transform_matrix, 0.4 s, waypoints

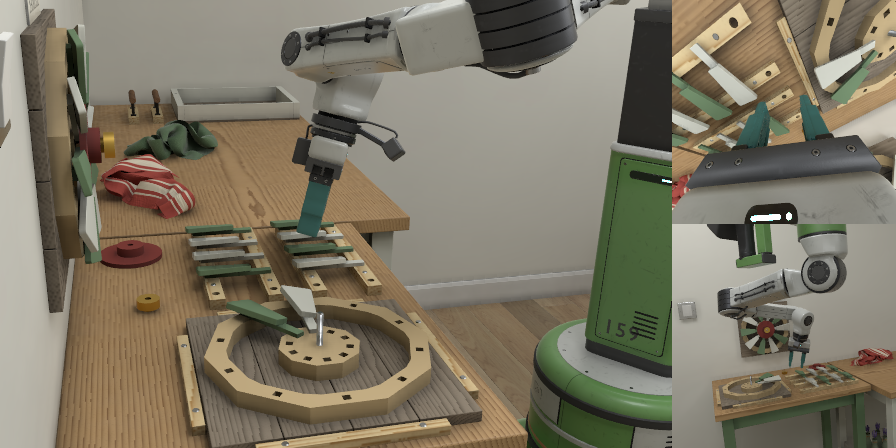R 657 -256 109, 31 -5 -95, 77 60 22, 44. Base. Camera 1448 435 483, -73 -60 -33, -64 77 2
matrix: -0.555 0.773 0.306 0.657 0.802 0.596 -0.051 -0.256 -0.222 0.217 -0.951 0.109; gripper: 0.044
base: 0.000 0.000 0.000

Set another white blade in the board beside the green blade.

matrix: -0.757 0.563 0.332 0.592 0.611 0.790 0.051 -0.282 -0.233 0.242 -0.942 0.069
